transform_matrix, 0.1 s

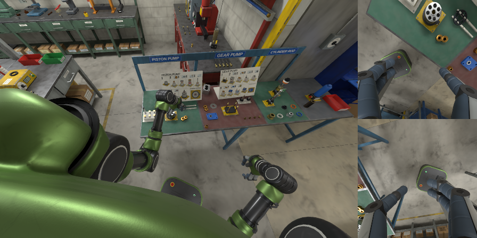R 348 -265 1116, -1 0 -100, -92 -38 0, 40, tips 0 -29 145, 12 28 147, -12 28 147. L 543 243 1116, 0 0 -100, 87 -49 0, 91, tips 0 54 146, 12 -53 146, -12 -53 146. Base. Camera 96 28 1827, 49 21 -85, 39 -92 0
right matrix: 0.385 -0.923 -0.006 0.348 -0.923 -0.385 0.001 -0.265 -0.003 0.005 -1.000 1.116; gripper: 0.040; thumb: 0.000 -0.029 0.145; index: 0.012 0.028 0.147; middle: -0.012 0.028 0.147
left matrix: 0.494 0.869 -0.003 0.543 0.869 -0.494 -0.003 0.243 -0.004 -0.001 -1.000 1.116; gripper: 0.091; thumb: 0.000 0.054 0.146; index: 0.012 -0.053 0.146; middle: -0.012 -0.053 0.146
base: 0.000 0.000 0.000

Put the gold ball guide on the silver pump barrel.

right thumb: 0.000 -0.029 0.146
left matrix: 0.495 0.869 -0.003 0.542 0.869 -0.495 -0.003 0.243 -0.004 -0.001 -1.000 1.117; thumb: 0.000 0.055 0.145
base: 0.003 0.000 0.006
